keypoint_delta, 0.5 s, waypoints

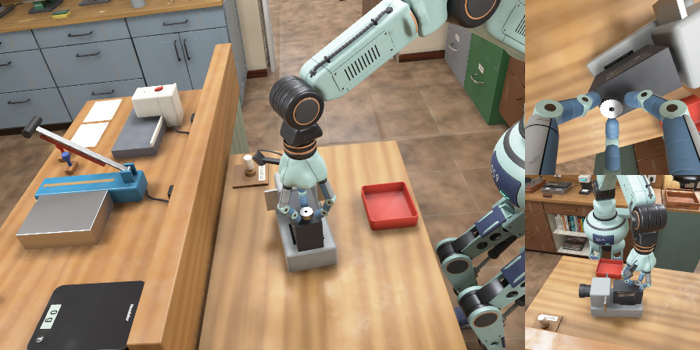R 5 638 689, 0 100 1, 81 0 59, 34, tips 0 -25 146, 22 12 146, -22 12 146. Base. Camera 1594, -8 61 79, 99 13 0

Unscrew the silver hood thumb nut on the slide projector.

R500500500522499517477499484t500512497i487493496m513493496 B500500500
